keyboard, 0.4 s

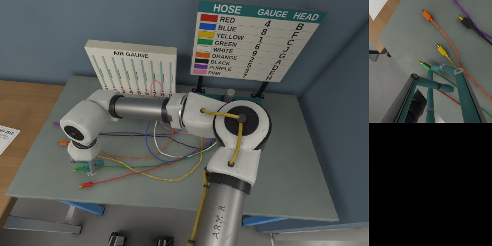R -312 657 217, -33 94 -7, 92 34 18, 34, tips 0 53 154, 8 3 200, -7 3 199. Base. Camera 692, 5 84 54, 100 -6 0

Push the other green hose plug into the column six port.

> d34 r57 w49 i8 q13 l20 x3
